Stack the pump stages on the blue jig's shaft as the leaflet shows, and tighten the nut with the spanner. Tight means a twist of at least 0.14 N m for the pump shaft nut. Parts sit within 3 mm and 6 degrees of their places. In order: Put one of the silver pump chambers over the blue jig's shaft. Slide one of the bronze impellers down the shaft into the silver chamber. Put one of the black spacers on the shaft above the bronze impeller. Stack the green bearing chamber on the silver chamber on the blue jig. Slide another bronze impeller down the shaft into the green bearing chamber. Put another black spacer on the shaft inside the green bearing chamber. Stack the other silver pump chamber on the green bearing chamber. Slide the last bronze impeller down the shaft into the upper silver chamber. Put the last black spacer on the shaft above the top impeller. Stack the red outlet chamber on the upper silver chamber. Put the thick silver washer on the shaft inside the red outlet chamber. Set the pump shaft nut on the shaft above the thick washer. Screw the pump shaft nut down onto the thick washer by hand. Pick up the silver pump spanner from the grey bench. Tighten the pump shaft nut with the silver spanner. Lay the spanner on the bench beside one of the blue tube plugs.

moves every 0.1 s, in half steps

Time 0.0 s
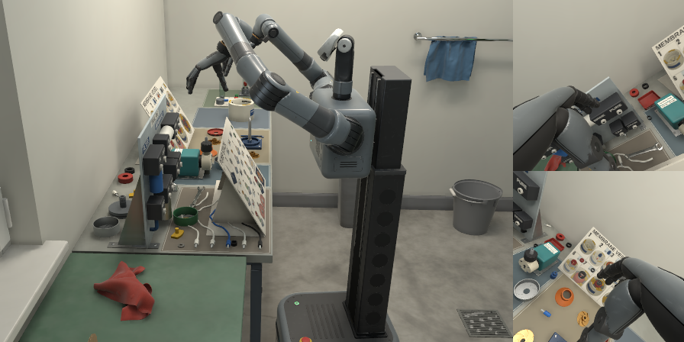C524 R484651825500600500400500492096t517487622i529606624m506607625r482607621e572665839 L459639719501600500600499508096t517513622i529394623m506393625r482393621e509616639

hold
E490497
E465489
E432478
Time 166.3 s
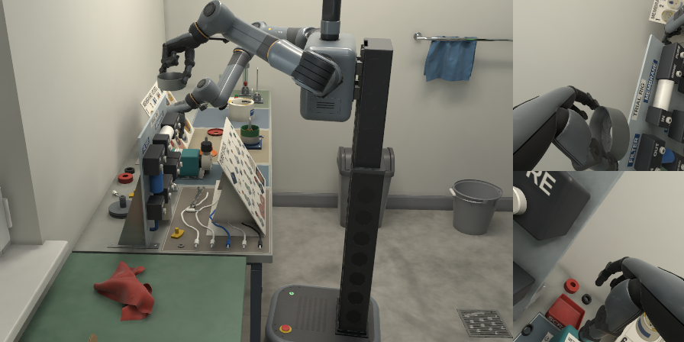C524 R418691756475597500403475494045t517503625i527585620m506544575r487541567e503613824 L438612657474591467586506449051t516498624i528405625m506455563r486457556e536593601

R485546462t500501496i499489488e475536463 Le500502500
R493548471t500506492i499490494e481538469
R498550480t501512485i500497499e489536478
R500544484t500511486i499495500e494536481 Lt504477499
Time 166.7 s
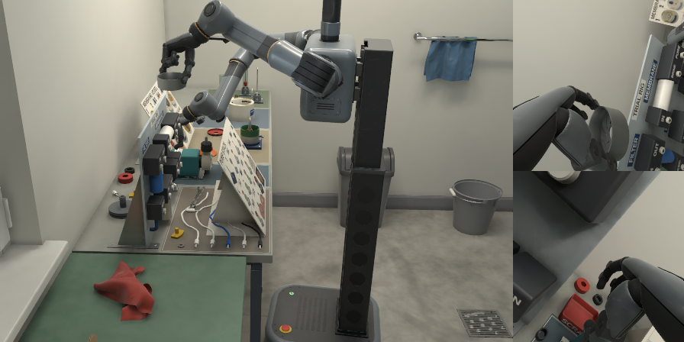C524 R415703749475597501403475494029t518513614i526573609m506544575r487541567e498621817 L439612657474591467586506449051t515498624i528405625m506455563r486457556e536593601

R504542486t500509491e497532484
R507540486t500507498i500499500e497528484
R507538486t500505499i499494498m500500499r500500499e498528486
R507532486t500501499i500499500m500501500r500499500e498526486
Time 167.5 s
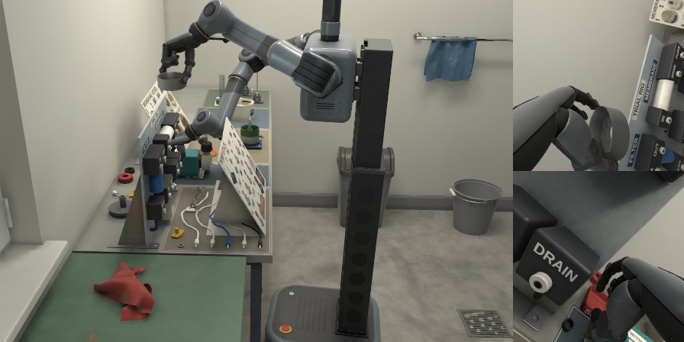C524 R417718744475597502403475498015t518523607i526567608m506543574r487540566e497633809 L439612657474591467586506449051t516498624i528405625m506455563r486457556e536593601

R505528493504504502500m500500501r500500501
R505528496504502502500
R504526499504502502500
R503522500504502502500
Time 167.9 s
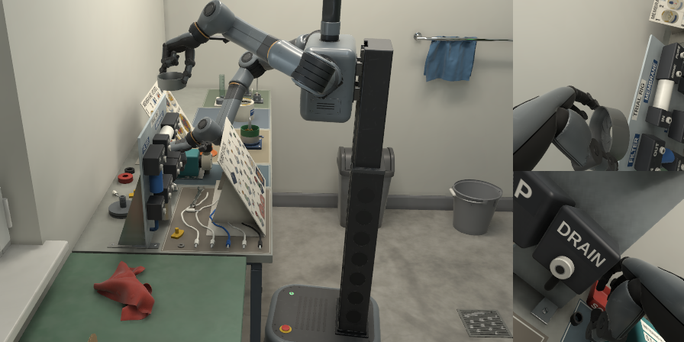C524 R418724743474596506404474499016t518523607i526569609m506544575r487540567e497637806 L439612657474591467586506449051t516498624i528405625m506455563r486457556e536593601

R503520500506502500500e497508484
R502512499
hold
hold
hold
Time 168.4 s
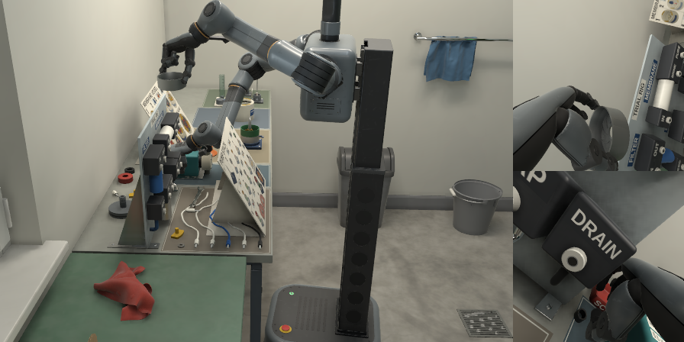C524 R418726743474596508403474499016t518523607i526569609m506544575r487540567e497639804 L439612657474591467586506449051t516498624i528405625m506455563r486457556e536593601

hold
hold
R501502502
R501506502501500502500
R501508502
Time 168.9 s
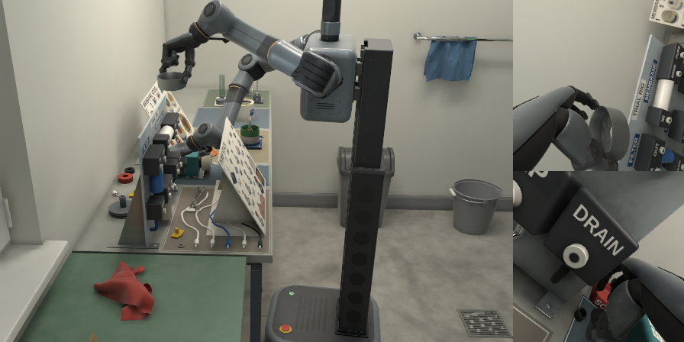C524 R418727743473596509404473499016t518523607i526569609m506544575r487540567e497639804 L439612657474591467586506449051t516498624i528405625m506455563r486457556e536593601

R501510502501500502500
R500510500
R500510500501500502500
R500510500503500500500
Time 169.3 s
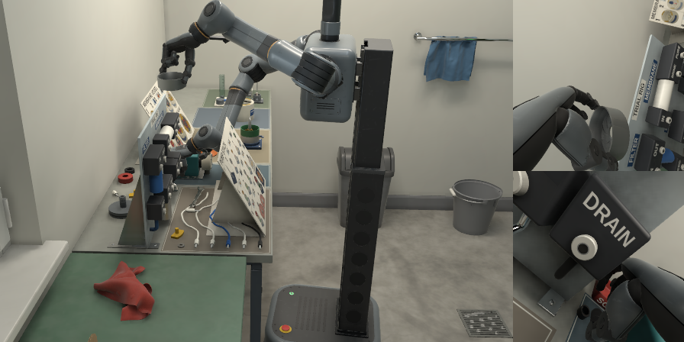C524 R418729743473596510404473499016t518523607i526569609m506544575r487540567e497641802 L439612657474591467586506449051t516498624i528405625m506455563r486457556e536593601

R501510502
R501510502501500502500
R501510502
R500510500
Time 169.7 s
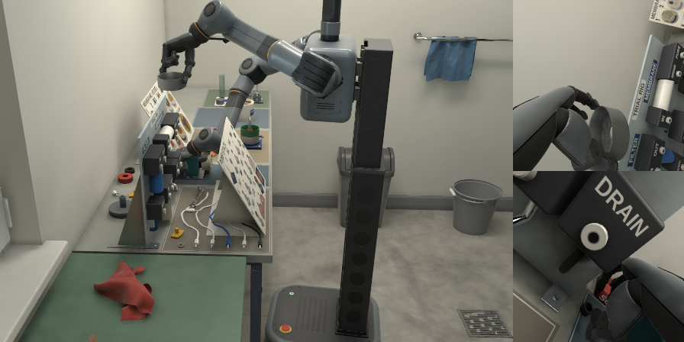C524 R418732744472595511404472499016t518523607i526569609m506544575r487540567e497643801 L439612657474591467586506449051t516498624i528405625m506455563r486457556e536593601

R500510500
R500510500
R501510502
R503510500
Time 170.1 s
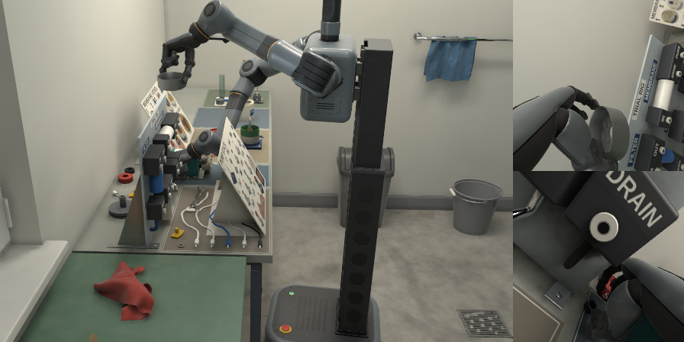C524 R418734743472595511404472499016t518523607i526569609m506544575r487540567e498644800 L439612657474591467586506449051t516498624i528405625m506455563r486457556e536593601

R501510502
R500510500
R500510500e498502491
R502510499
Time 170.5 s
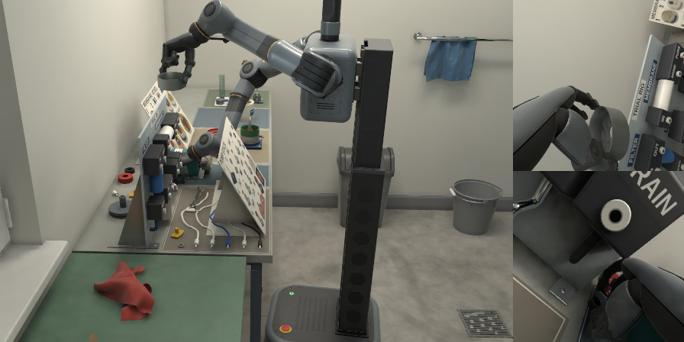C524 R418736743472595511404472499016t518523607i526569609m506544575r487540567e498646799 L439612657474591467586506449051t516498624i528405625m506455563r486457556e536593601

R500510500
R501512502
R501500502
Rt500499501
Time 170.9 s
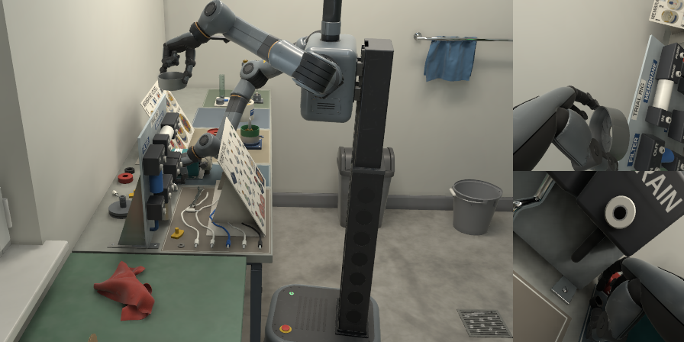C524 R418737743472596511404472499016t517524607i526569609m506544575r487540567e498646798 L439612657474591467586506449051t516498624i528405625m506455563r486457556e536593601

R498500501
hold
hold
Rt500499500
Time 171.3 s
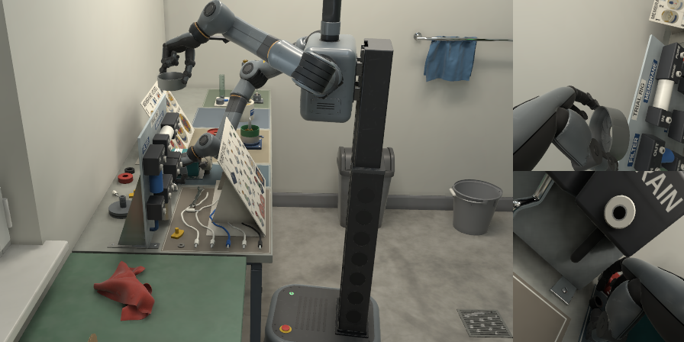C524 R418737743472595511404472499017t517523608i526569609m506544575r487540567e498646799 L439612657474591467586506449051t516498624i528405625m506455563r486457556e536593601

Rt500501500i500499500
R501502502t500505500i500495500
R501504502
Ri500495500
Ri500495500
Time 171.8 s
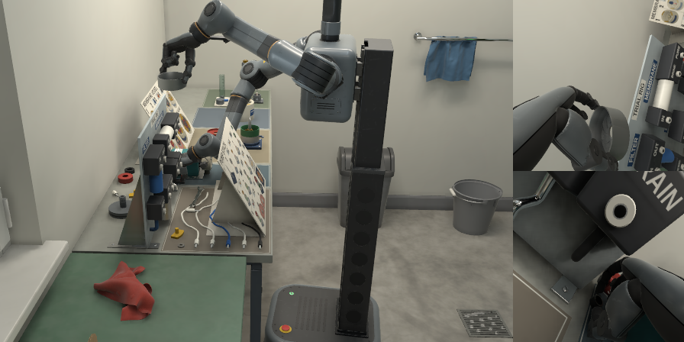C524 R418737743472596511404472499011t517527608i526564609m506544575r487540567e498646799 L439612657474591467586506449051t516498624i528405625m506455563r486457556e536593601

Rt500502500i499495500
Rt500502500i499495500
Rt500503500i499495500
Rt500500499i500499499
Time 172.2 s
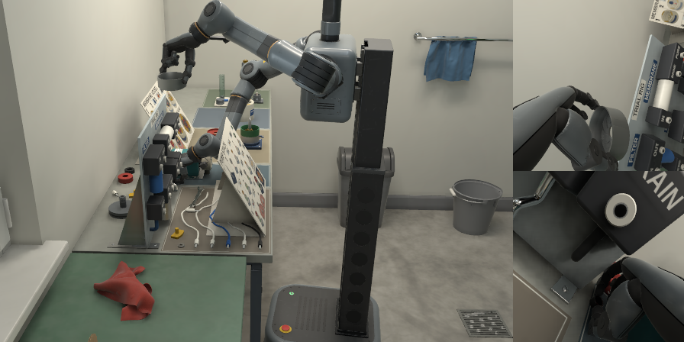C524 R418737743472596511404472499007t517528608i525560609m506544575r487540567e498646799 L439612657474591467586506449051t516498624i528405625m506455563r486457556e536593601

Rt501503498i500497498m500500498r500500498 Lt504476499
R500494500m500500497r500500497
R500484500t501504499i500496499
R498474501t501504499i500495498m500500497r500500497
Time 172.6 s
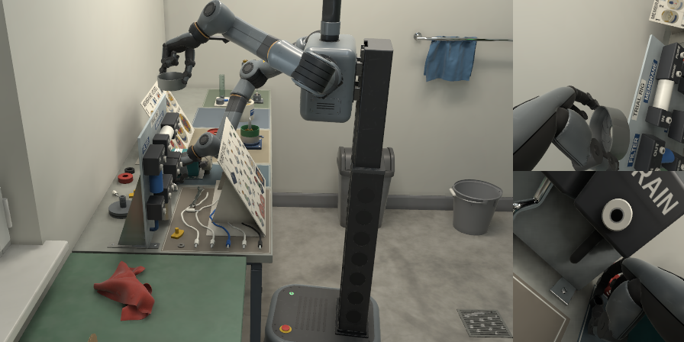C524 R418736743472595511404472498007t517529607i525560609m506544573r487540565e498646799 L438612657474591467586506449051t518498624i528405625m506455563r486457556e536593601

R500468500t500505499i499494498m500500497r500500497
R502466499499498498500t501506498i500493497m500500497r500500497
R503464500496498498500e495474518
R502460499493498498500t501508497i499492496m500500497r500500497e494468521
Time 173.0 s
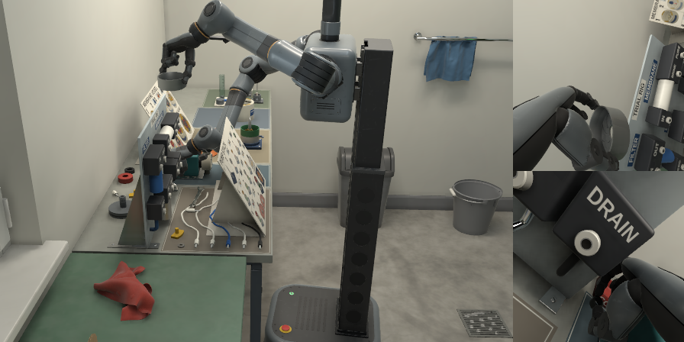C524 R418730743473596510404473498006t517529608i525560609m506544570r487540562e497641803 L439612657474591467586506449051t518498624i528405625m506455563r486457556e536593601

R500456500492498497500 Lt501476499
R497452503492496497500
R495450510492496497500t502509496i500491495m500500497r500501498
R492448515493494498500
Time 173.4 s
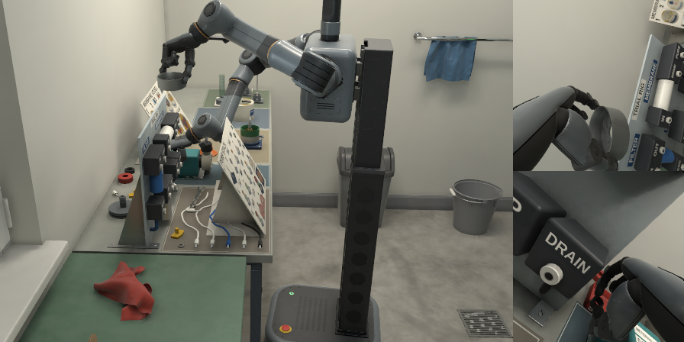C524 R418719744475597503403475497006t516529608i525559609m506544567r487541559e497634809 L439612657474591467586506449051t516498624i528405625m506455563r486457556e536593601

R490446519497492500500e504456531
R490442522498494501500t502509497m500501498r500501499e504452529
R493436525e505452527
R498430528e509446532
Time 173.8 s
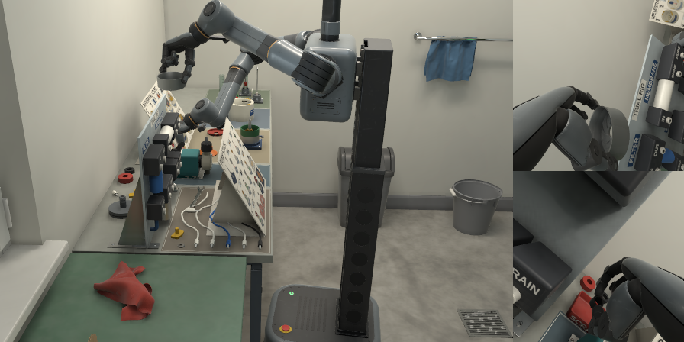C524 R416706748474597500404474494007t517529608i525559609m506545564r487542557e498624816 L438612657474591467586506449051t516498624i528405625m506455563r486457556e536593601

R502426533
R513430548
R523436562
R529448570e548452554
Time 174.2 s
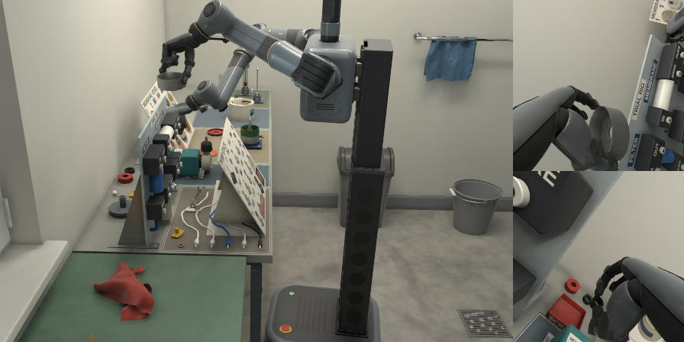C524 R419691758474597500404474494007t517529608i525559609m506545563r487542557e504613826 L438612657474591467586506449051t516498624i528405625m506455563r486457556e536593601

R528454568e549452550
R522466552
R513480533
R506492516
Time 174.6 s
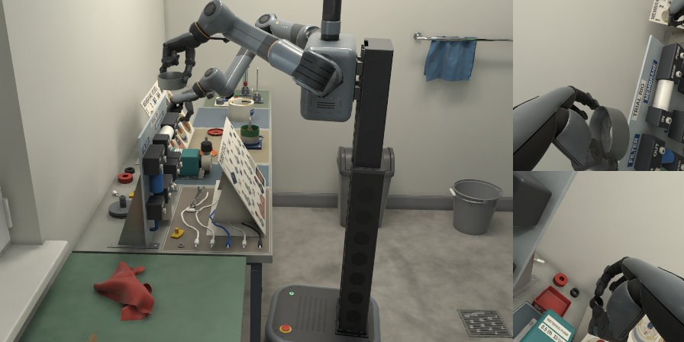C524 R423683770474597500404474494007t517529608i525559609m506545563r487542557e513606834 L439612657474591467586506449051t516498624i528405625m506455563r486457556e536593601

hold
R501500502
hold
hold
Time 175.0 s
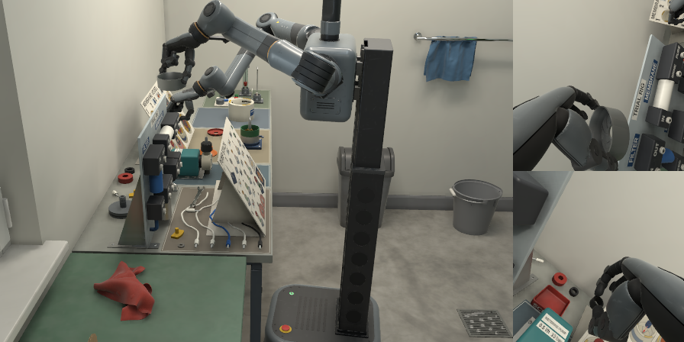C524 R424683771474597500404474494007t517529608i525559609m506545563r487542557e514606835 L439612657474591467586506449051t516498624i528405625m506455563r486457556e536593601

hold
Lt504476499
R500500497500498500500
R503502492
R507504486500496500500e499518498
